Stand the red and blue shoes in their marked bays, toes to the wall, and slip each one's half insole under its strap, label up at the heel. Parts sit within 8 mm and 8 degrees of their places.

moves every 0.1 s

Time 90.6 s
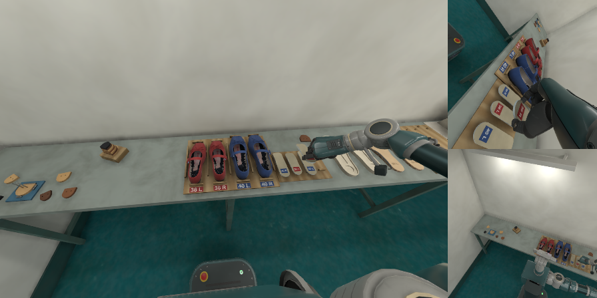C550 R588623339498595532400499497023t515521624i515572625m506545563r490542556l478542551e626555250 E495550

R439495490494498500500
R439496490493499500500
R439496490493499500500e496500522
R439496490493498500500e494500526
R439495490494498500500e492500529
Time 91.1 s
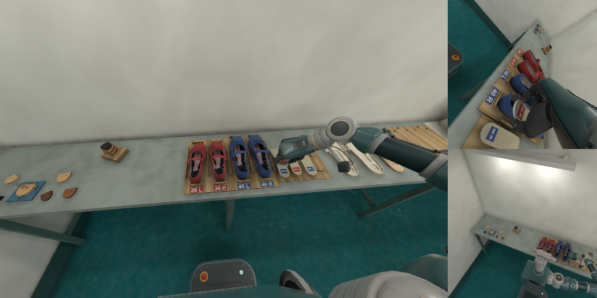C550 R561622335498598522400499495023t515521624i515572625m506545563r490542556l478542551e624556260 E495550

R439496489494498499500e490501531
R439495489494498499500e486500536
R439495490493498500500e483499539
R439496490493498500500
R440496490494498500500
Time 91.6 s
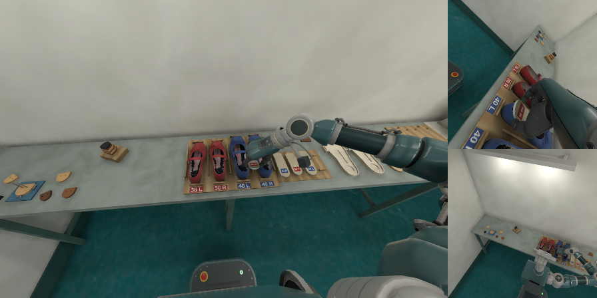C550 R532620330499599511400500492023t515521624i515572625m506545563r490542556l478542551e617555278 E495550

R440496489494498499500
R441496490494499500500
R443496491494499500500e465497540
R454497492495499500500
R466498494497499500500
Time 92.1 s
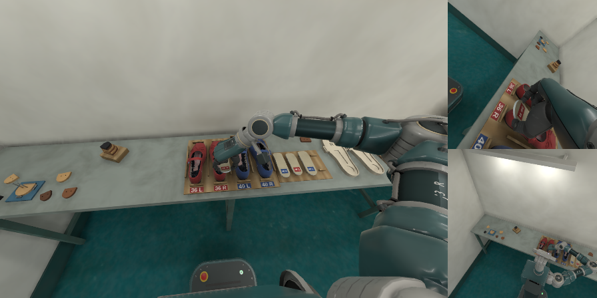C550 R503618324500600499401500489023t515521624i515572625m506545563r490542556l478542551e601555298 E495550

R483499496
R494499498
R499499499500500500500
hold
hold
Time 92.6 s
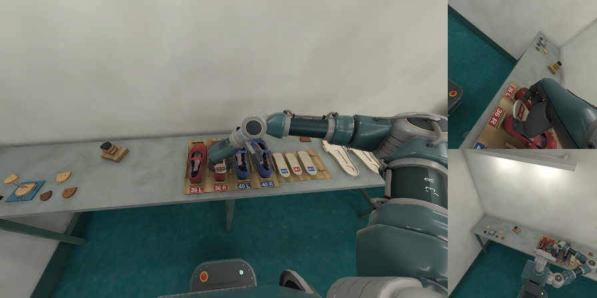C550 R500618324500600499401500489023t515521624i515572625m506545563r490542556l478542551e598555301 E495550

R499509501502500500500
R499518503503500500500
R499522506503500500500
R498519509
R498515512502500500500
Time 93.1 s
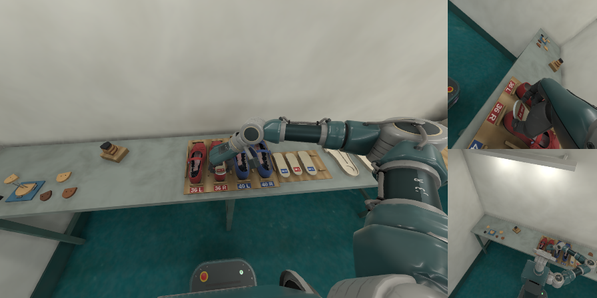C550 R499625327500600502401500489023t515521624i515572625m506545563r490542556l478542551e597558302 E495550

R498513514
R498511515e493505505
R498511514501500500500e493504505
R498510515502500500500
R498511513503500500500
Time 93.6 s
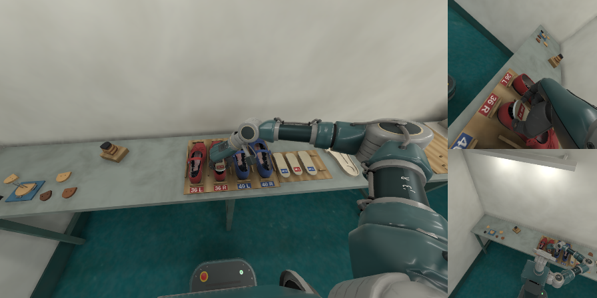C550 R499632335500600504401500489023t515521624i515572625m506545563r490542556l478542551e593561304 E495550

R498510510504500500500
R499509506505500500500
R499508503506500501500
R499507501506501501500
R500505500505501500500
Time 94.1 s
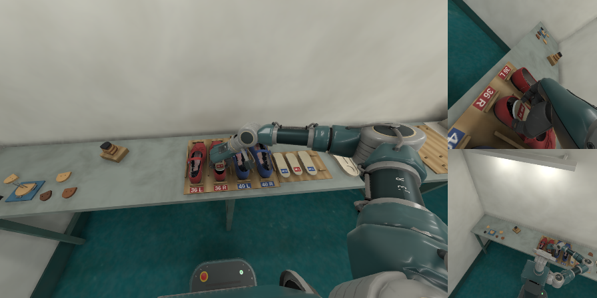C550 R498636338499599512401500489023t515521624i515572625m506545563r490542556l478542551e593563304 E495550

R500502500502500500500
hold
R500501500500500500500
hold
hold
R500500499t500507499i501493499
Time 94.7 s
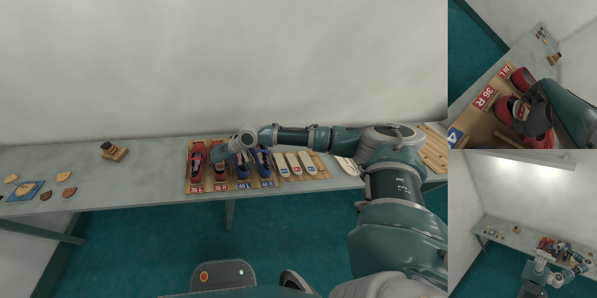C550 R499637339498599514401500489023t515521624i515573625m506545563r490542556l478542551e593563304 E495550

R500499499t500499500i500499500
Ri500501500
R499497499500500499500t500498500i500501500
R500488499501500497500t500498500i500502500
R501480499502500495500t500497500i500502500
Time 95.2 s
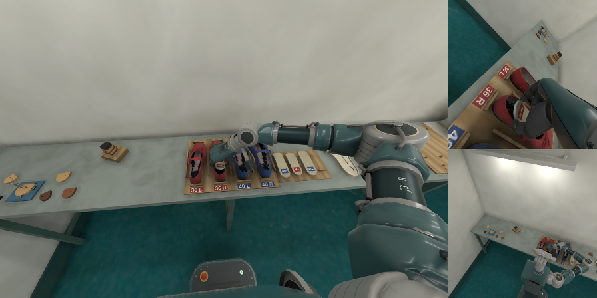C550 R499634338501599514401503489027t515518624i515576625m506545563r490542556l478542551e593562304 E495550

R504479500504500489500t500492500i500508500m500499504r500500503l501498502
R507486501506500484500t500487500i500513500m500498507r500499504l500499503e490474509
R508490501507499481500t500483500i500516500m500498507r500497504l500498505
R509491502507499481500t500482500i500517500m500500506r500499505
R509492501507499481500t500483499i500517498m500501504r500499504
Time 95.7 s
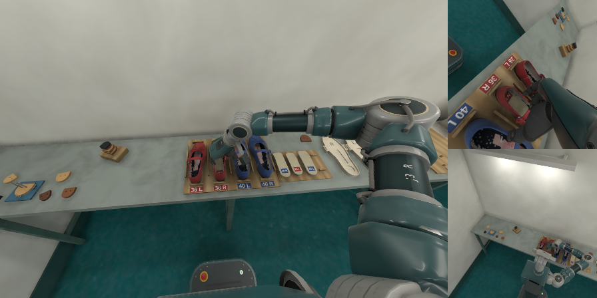C550 R504627340524594524404527489054t515499625i515595626m506543571r490540561l478540556e588551308 E495550

R508494501507500482500t500488498m500501503r500501503l501500502
R506503499505500487500r500500502
R503512498503500492500r500500502l500500502
R503518497l500500502
R502517497
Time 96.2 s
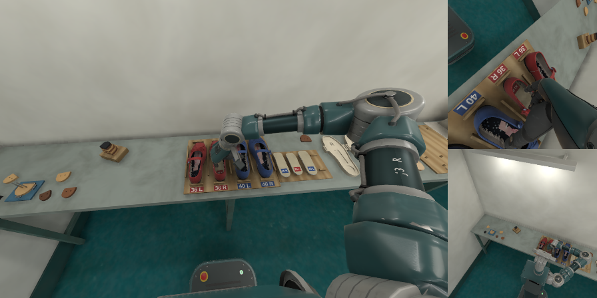C550 R508630340542586530412546492072t515487623i515606624m506544574r490540566l478539559e583548311 E495550

R504516496
R505515497
R506515497
R506511498e504503498
R503498498
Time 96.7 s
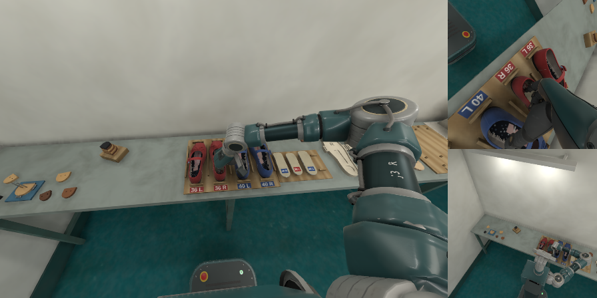C550 R511638339542586530411546492072t515487623i515606624m506544574r490540566l478539559e584552310 E495550

R498482497
R494468495
R494462494
R495466495
R496475496
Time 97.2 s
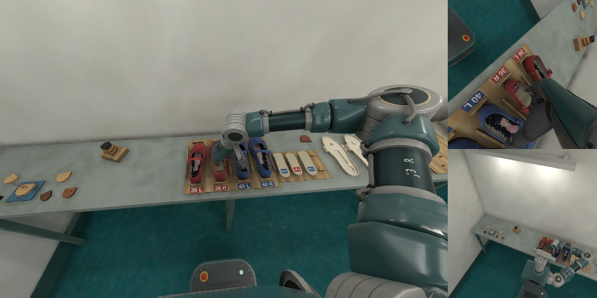C550 R509623338541586531411546492072t515487623i515606624m506544574r490540566l478539559e585546309 E495550

R497487497
R498495498
hold
hold
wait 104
R512499499501500501500t500509502i500492502e512497492
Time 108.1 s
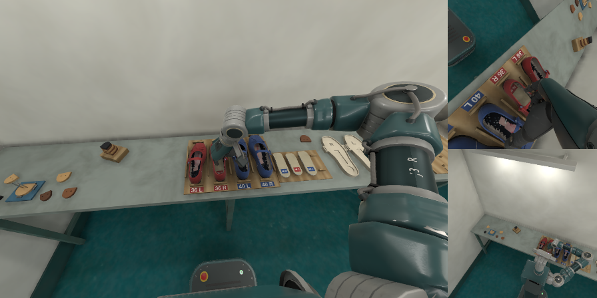C550 R509621337541586530411546492072t515488623i515605624m506544574r490540566l478539559e585544309 E495550

R525499500501500504500t500514502i500486502
R542499500501500507500t500517501i500484501
R551500500502499508500t500512500i500488500
R557500501502499508500t500511500i500489500
R557500501502499509500t500506500i500495500
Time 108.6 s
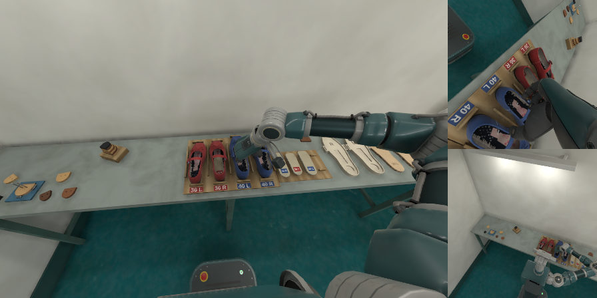C550 R528621338532589533407536492042t515508624i515585626m506544574r490540566l478539559e606547293 E495550

R556500501502500509500t501519499i501483499m500500498r500500498l500500498e540509446
R557500501502500509500t500504500i500497500m500500501r500500501l501500500e535508445
R557500501502499509500t501512498i501487498m500500499r500500499l501500500
R558500501502499508500t500495500i500505500m500500501r500500501l500500501
R557501501502499508500
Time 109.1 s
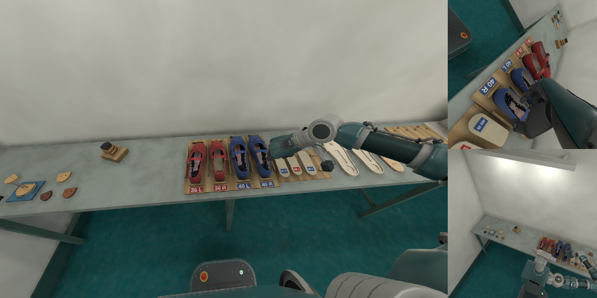C550 R559621339516592536402520492025t515519624i516575625m506544573r490540566l479539559e622552267 E495550

R557500501502500509500i499508501
R557500502503500509500
R558500501503499508500
R557500501502499508500t500499500
R556502501502499508500
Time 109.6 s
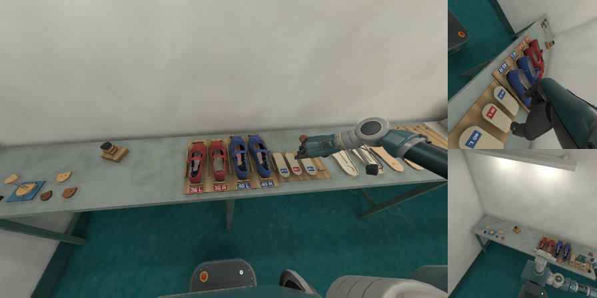C550 R585622341502592539401506492032t515515624i515580626m506544574r490540566l478539559e626554251 E495550

R549513501502499508500
R541523501502499506500
R524528500501500503500
R510524500
R500515499
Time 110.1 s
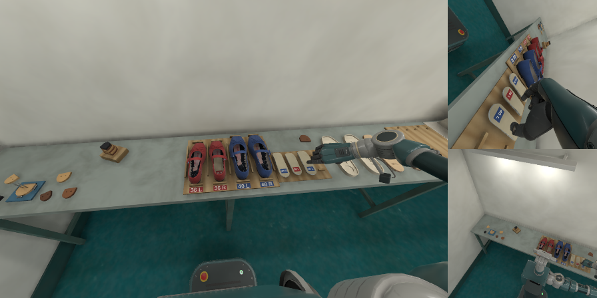C550 R602633341493591541400497491032t515514624i515580626m506544574r490540566l478539559e626555252 E495550

hold
hold
hold
R500512499500501500500
R502525499
R502530499499502500500
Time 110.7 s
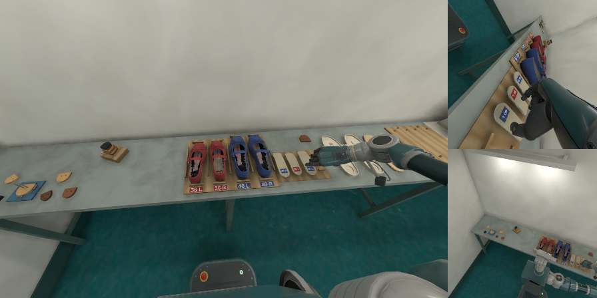C550 R602636341494591541400497492032t515514624i515580626m506544574r490540566l478539559e626556255 E495550

R502526499
R500521499e497503512
R500516498
R499508500
hold
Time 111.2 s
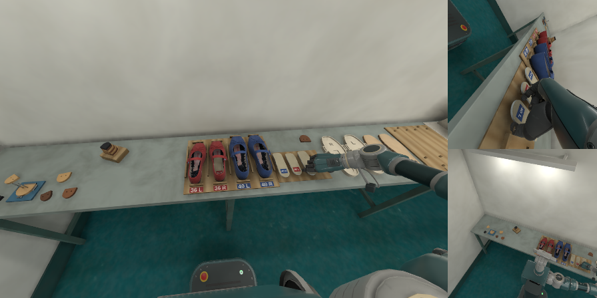C550 R603648341494591541400497493032t515514624i515580626m506544574r490540566l478539559e624558259 E495550

hold
hold
Rt500505500i500495500
hold
Rt500505500i500494500
Rt499500500i500497500
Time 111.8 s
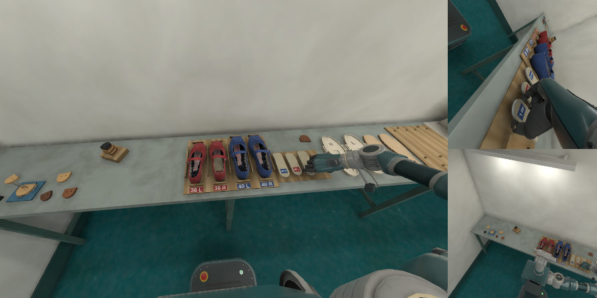C550 R603648341494591541400497493027t515518624i515576626m506544574r490540566l478539559e624558260 E495550

Rt500504500i501494499
Rt500510499i501489498m500500497r500500497l501500498
Rt501515497i501486497
Rm500500497r500500497l501500497
Rt502516497i502485497m500500497r500500497
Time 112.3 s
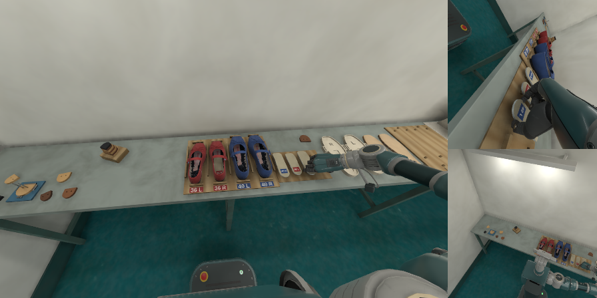C550 R603648341494591541400497493025t515519624i515574625m506544571r490540563l479539557e624558260 E495550

Rm500500497r500500497l500500498
R499493498m500500497r500500497l500500498
R499487498
R499478499t501515497m500500497r500501497l500501498
R499472499
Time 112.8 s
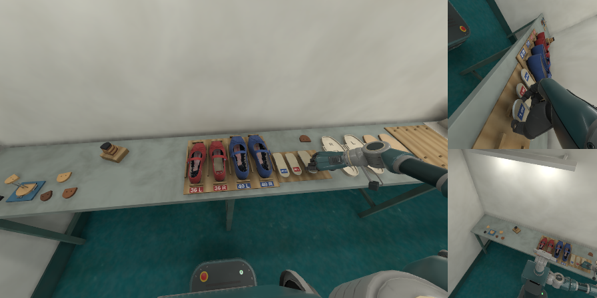C550 R603643341494591541400497493025t515519624i515574625m506544566r490540559l479540554e625557257 E495550

R499466499m500500497l500501498
R499464498m500501498r499501498l500501498
R499469499
R499478499
R499489499i501485497m500501499r500502499
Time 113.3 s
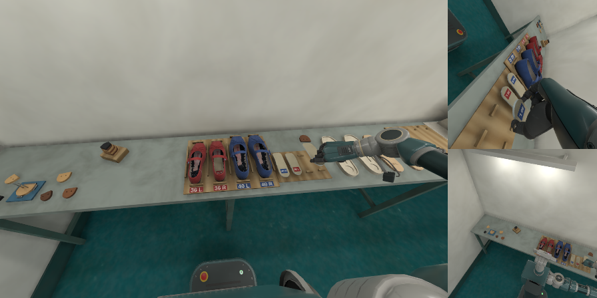C550 R603629341495591541400497493025t515519624i515574625m506545563r490542556l478541551e626555251 E495550

hold
hold
R499499499
hold
R493494498
R484487496
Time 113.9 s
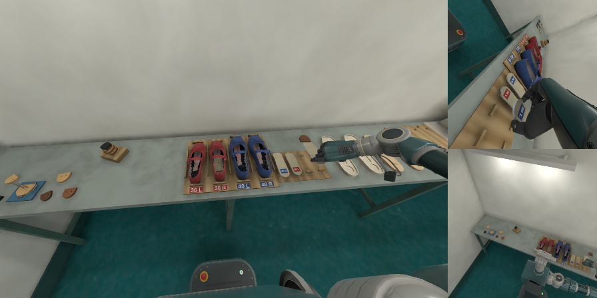C550 R603628341495591540400497493026t516519624i515574625m506546563r490543556l478541551e626555251 E495550

R469482494498500500500
R455483492495500499500
R445487491492499499500
R441491490491499499500
R440493489491499499500
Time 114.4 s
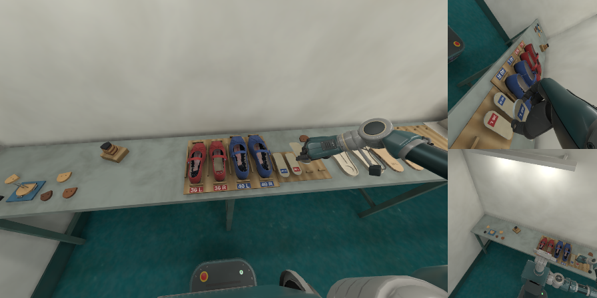C550 R584622338495594533400498493026t516519624i515574625m506546563r490543556l478541551e626554251 E495550

R440494489491499499500
R440494489491499500500
R440494490490499500500
R440494489490499499500
R441494489491499499500
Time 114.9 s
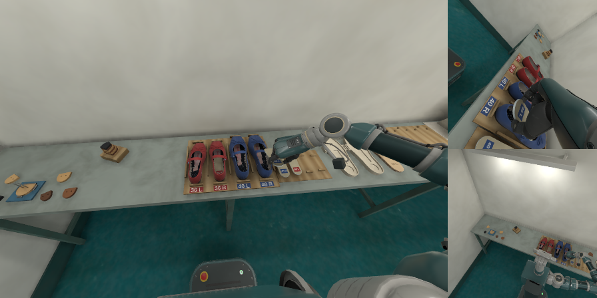C550 R552619332497599516400498492026t516519624i515574625m506546563r490543556l478541551e623555265 E495550

R441494490491500499500
R442494490491500500500
R449495491492500500500
R461496492494500500500
R476497494
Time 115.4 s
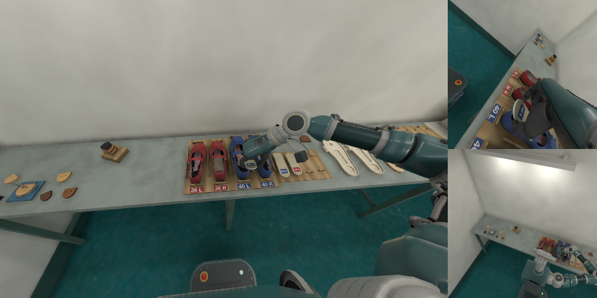C550 R527617327498600502400499492026t516519624i515574625m506546563r490543556l478541551e615555282 E495550

R489498497499499500500
hold
R499500499500500500500
hold
hold
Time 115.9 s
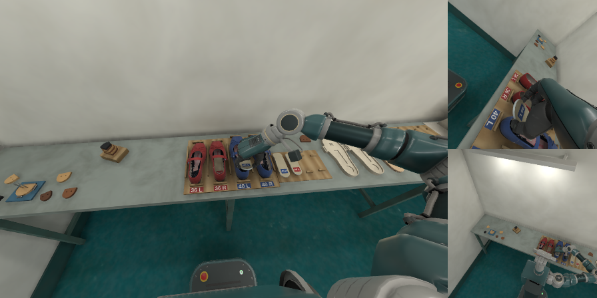C550 R524616326498600501400499491026t516519624i515574625m506546563r490543556l478541551e613556284 E495550

Rt500515497
hold
hold
R500500499
hold
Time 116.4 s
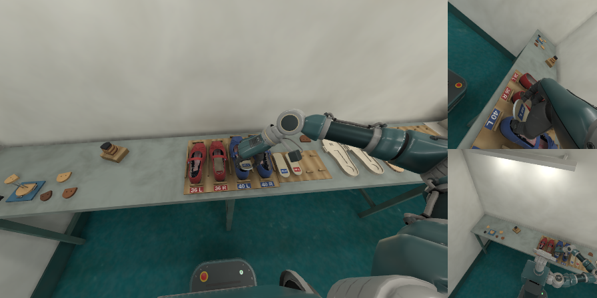C550 R524616326498600501400498491026t515519624i515574625m506546563r490543556l478541551e613556284 E495550

Re497478504
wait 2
R499510500
R499519502501501499500
R499523506502501499500
R499519510
